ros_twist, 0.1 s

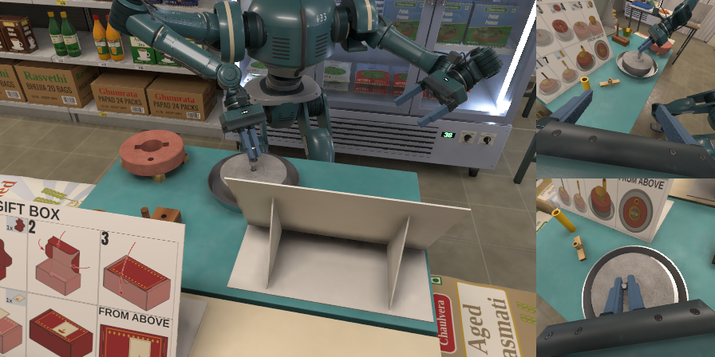R 457 -216 110, 62 18 -77, 29 -96 1, 9. L 504 181 213, 2 -85 -52, -100 0 -4, 110. Base. Camera 1326 -375 722, -77 17 -62, 22 98 0

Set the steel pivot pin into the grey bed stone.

right_twist: {linear: {x: 0.002, y: -0.001, z: -0.023}, angular: {x: 0.00, y: 0.00, z: 0.00}}
right_gripper: {position: 0.000}
left_twist: {linear: {x: 0.000, y: 0.000, z: 0.000}, angular: {x: 0.00, y: 0.00, z: 0.00}}
left_gripper: {position: 0.110}
cmd_vel: {linear: {x: 0.000, y: 0.000}, angular: {z: 0.00}}
